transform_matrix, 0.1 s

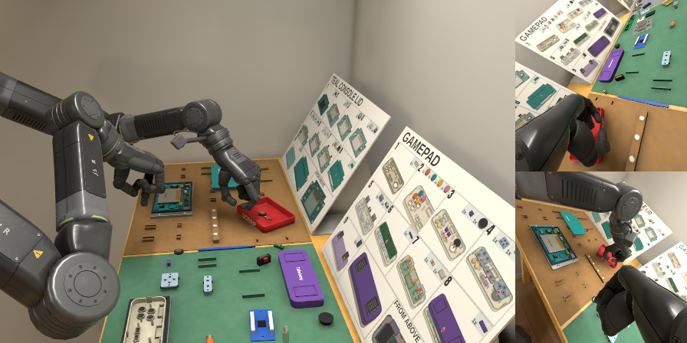R 363 -50 117, 0 0 -100, 98 22 0, 0, tips 21 44 80, 17 47 124, 6 43 74, -10 40 66, -22 38 60. L 569 -25 45, 0 0 -100, -58 82 0, 4, tips 18 -33 106, 18 -61 108, 6 -43 74, -10 -40 66, -21 -39 60. Base. Camera 279 -889 538, 33 85 -41, 93 -36 -1
right matrix: -0.217 0.976 0.000 0.363 0.976 0.217 0.003 -0.050 0.002 0.001 -1.000 0.117; gripper: 0.000; thumb: 0.021 0.044 0.080; index: 0.017 0.047 0.124; middle: 0.006 0.043 0.074; ring: -0.010 0.040 0.066; little: -0.022 0.038 0.060
left matrix: -0.815 -0.579 0.003 0.569 -0.579 0.815 0.001 -0.025 -0.003 -0.001 -1.000 0.045; gripper: 0.004; thumb: 0.018 -0.033 0.106; index: 0.018 -0.061 0.108; middle: 0.006 -0.043 0.074; ring: -0.010 -0.040 0.066; little: -0.021 -0.039 0.060
base: 0.000 0.000 0.000

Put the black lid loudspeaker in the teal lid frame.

right matrix: -0.217 0.976 -0.001 0.370 0.976 0.217 0.000 -0.099 0.000 -0.001 -1.000 0.126; thumb: 0.022 0.045 0.080; index: 0.018 0.047 0.124; middle: 0.007 0.043 0.074
left matrix: -0.883 -0.469 -0.001 0.515 -0.469 0.883 -0.001 -0.045 0.002 0.000 -1.000 0.046; thumb: 0.018 -0.034 0.106; index: 0.018 -0.060 0.107; middle: 0.006 -0.044 0.074; ring: -0.010 -0.041 0.066; little: -0.021 -0.039 0.059
